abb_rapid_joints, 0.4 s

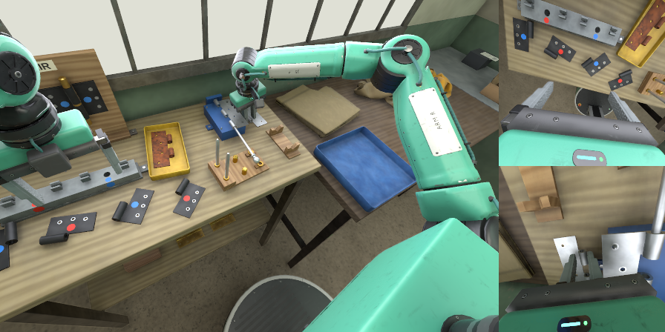R joints 115 21 -126 74 -68 81 46, 702 -203 17, -1 -20 -98, 5 98 -21, 22. L joints 132 49 -111 98 117 -98 45, 555 296 196, 0 0 -100, 0 -100 0, 110. Torso joints 460. Base. Camera 240 216 552, 42 -43 -80, -58 -80 12
T_ROB_R: MoveAbsJ [115.2,21.4,-126.2,74.4,-68.0,81.3,45.5], vmax, fine, tool0;
T_ROB_R: g_MoveTo 22.0;
T_ROB_L: MoveAbsJ [131.6,49.4,-111.4,97.7,117.2,-97.8,45.2], vmax, fine, tool0;
T_ROB_L: g_MoveTo 110.0;
Set_torso [460.0];
Set_base [0.0,0.0,0.0];

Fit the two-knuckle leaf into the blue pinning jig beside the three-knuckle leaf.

T_ROB_R: MoveAbsJ [114.4,20.3,-125.6,73.6,-70.3,84.1,46.3], vmax, fine, tool0;
T_ROB_L: MoveAbsJ [131.6,49.3,-111.3,97.6,117.3,-97.8,45.2], vmax, fine, tool0;
Set_base [0.1,0.1,0.0];
